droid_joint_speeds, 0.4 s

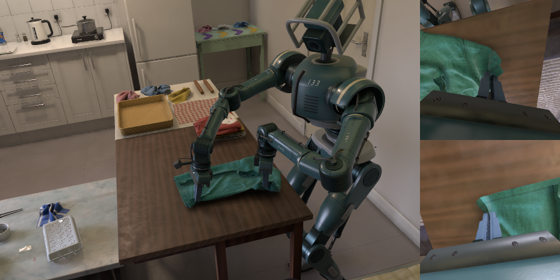R joints 82 -5 -99 44 81 -69 -123, 601 39 812, 22 3 -98, -6 -100 -4, 3. L joints 69 40 -83 124 70 -93 50, 353 116 844, 6 0 -100, 54 84 3, 5. Torso joints 350. Base. Camera 890 1117 1656, -28 -83 -48, -93 36 -9

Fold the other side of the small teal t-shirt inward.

[0.01, 0.27, 0.10, 0.32, 0.03, 0.11, 0.04, 0.95, 0.11, -0.33, 0.06, 0.00, 0.03, -0.31, 0.67, 0.94, 0.000, 0.000, 0.000, 0.000]
